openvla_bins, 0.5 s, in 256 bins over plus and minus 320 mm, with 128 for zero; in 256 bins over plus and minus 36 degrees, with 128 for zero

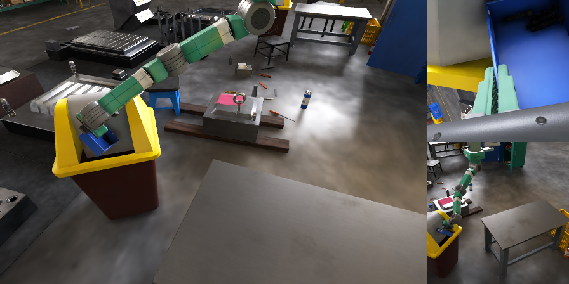R -518 -54 971, -53 17 83, 62 75 23, 4. Camera 775, 1 -75 -67

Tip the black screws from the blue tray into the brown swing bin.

129 125 129 117 114 199 3
